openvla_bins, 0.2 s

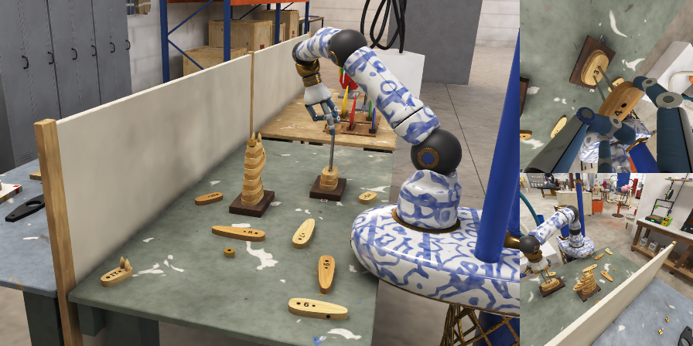R 219 -147 1595, 32 92 24, 90 -22 -37, 76, tips 0 29 102, 50 24 150, -49 24 150. Base. Camera 627, 3 -94 -35

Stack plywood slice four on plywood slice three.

128 131 129 128 128 128 110 128 128 128 128 128 128 128 128 128 128 128 128
